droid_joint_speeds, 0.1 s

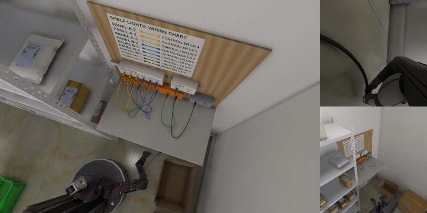R joints 32 53 -91 83 -36 -48 73, 450 -336 21, 38 -59 -71, 87 49 6, 3, tips 12 26 105, 13 46 106, 5 37 56, -9 34 50, -18 34 45. Torso joints 26. Base. Camera 370 -474 1977, 31 10 -94, 32 -95 1

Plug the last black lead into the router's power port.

[0.00, 0.01, 0.01, 0.01, 0.00, 0.00, -0.01, 1.00, 0.000, 0.000, 0.000, 0.000, 0.000, 0.000, 0.000, 0.000, 0.000, 0.000, 0.000, 0.000, 0.000, 0.000, 0.000, 0.000, 0.000, 0.000, 0.00]
